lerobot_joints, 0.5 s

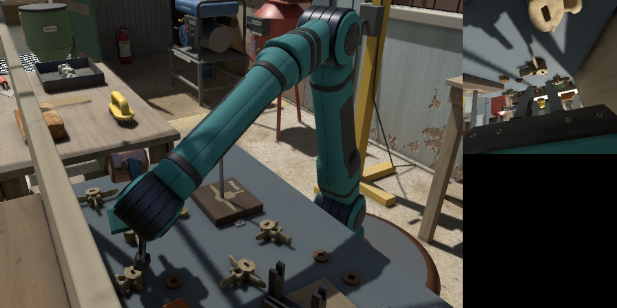R joints -26 14 100 -45 93 125, 702 133 85, -1 -78 -63, 100 -1 0, 26. Camera 794 828 579, -36 -81 -46, -91 40 0
{"j1.pos": -25.5, "j2.pos": 14.0, "j3.pos": 99.5, "j4.pos": -44.6, "j5.pos": 93.4, "j6.pos": 124.7, "grip.pos": 23}

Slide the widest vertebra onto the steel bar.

{"j1.pos": -25.5, "j2.pos": 15.1, "j3.pos": 101.5, "j4.pos": -44.5, "j5.pos": 91.2, "j6.pos": 126.8, "grip.pos": 23}
